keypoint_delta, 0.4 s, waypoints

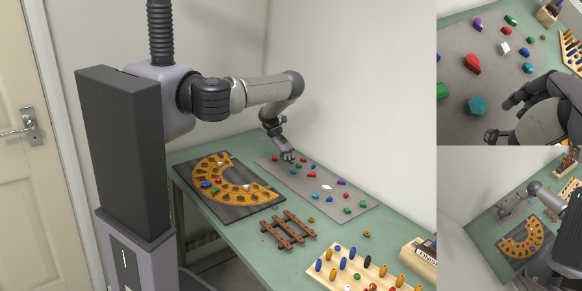R 283 703 1146, 14 99 10, 52 1 -85, 17, tips 12 19 105, 13 60 105, 5 37 62, -8 34 55. Base. Camera 1527, 1 49 87, 100 -1 0

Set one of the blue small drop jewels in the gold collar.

R622512520474497518510495546t500500500i500499500m500500500r500500499 B501500501
